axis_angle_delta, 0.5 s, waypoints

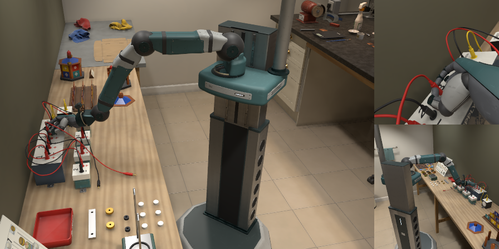R 577 -562 132, 93 -18 -32, -23 -97 -12, 0, tips 18 36 106, 20 57 107, 6 45 62. Base. Camera 1353 645 947, -72 -47 -50, -55 83 1

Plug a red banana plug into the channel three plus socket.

position: 0.1 -0.1 -0.8; rotation: -0.42 0.87 0.26 3.7; gripper: 0.1; thumb: 0.1 0.9 -0.3; index: 0.1 -1.0 -0.7; middle: 0.0 0.0 0.0
base: 0.0 0.0 0.0
